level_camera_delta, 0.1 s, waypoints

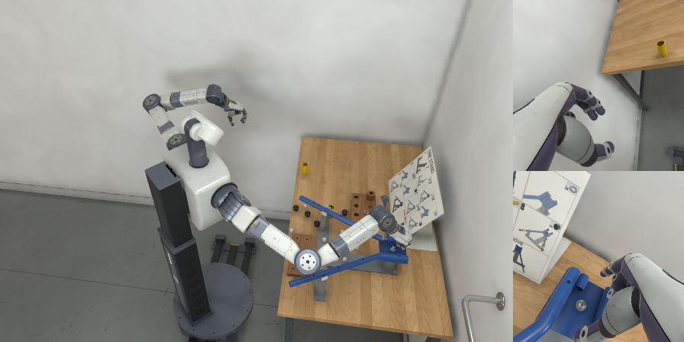R 529 1431 1050, -3 98 18, 99 6 -15, 61, tips 17 -4 125, 14 100 125, 6 43 74, -10 40 66, -22 39 59. L -134 1339 1744, 0 100 0, -89 0 -45, 41, tips 15 -19 125, 23 -75 125, 7 -74 125, -10 -40 66, -21 -39 59. Base. Camera 2425, -2 70 72, 100 3 0

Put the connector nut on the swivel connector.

R500500500500500500509t498492498i501506498m500500500r500500500l501500499 L501500499500500500501i500500500r500500501l501500499 B500500500
